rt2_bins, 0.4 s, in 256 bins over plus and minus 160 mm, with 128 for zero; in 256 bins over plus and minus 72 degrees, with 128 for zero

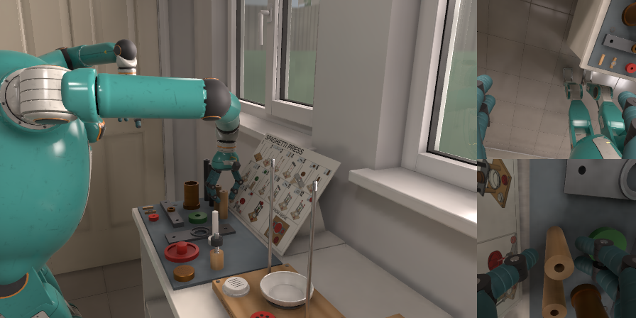R 522 -112 83, -5 1 -100, -100 7 5, 37, tips 0 -28 145, 12 27 147, -12 27 146. L 358 234 288, 0 0 -100, 0 -100 0, 126, tips 0 75 145, 12 -74 147, -12 -74 147. Base. Camera -101 -1084 521, 55 79 -27, 82 -57 1

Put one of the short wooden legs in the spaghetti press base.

0 128 128 128 128 128 128 219 128 135 128 128 118 128 128 118 127 128 128 128 128 128 128 0 128 128 128 128 128 128 128 128 128 128 128 128
